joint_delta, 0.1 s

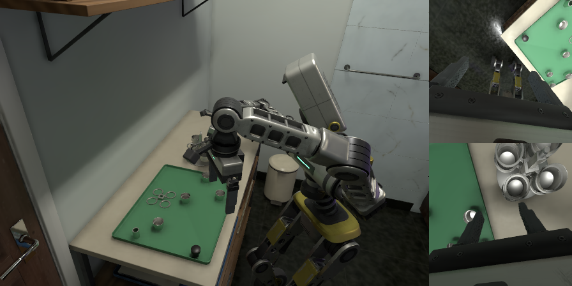R joints 123 103 -108 129 -100 99 60, 309 -439 145, 21 -15 -97, -58 -82 0, 65. L joints 142 14 -134 52 -36 104 -155, 494 176 402, 0 0 -100, 0 -100 0, 110. Torso joints 387. Base. Camera 706 674 869, -30 -80 -52, -94 33 5

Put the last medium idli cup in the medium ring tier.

R469420459505522439536502 L500501500502500499501500 B500500500
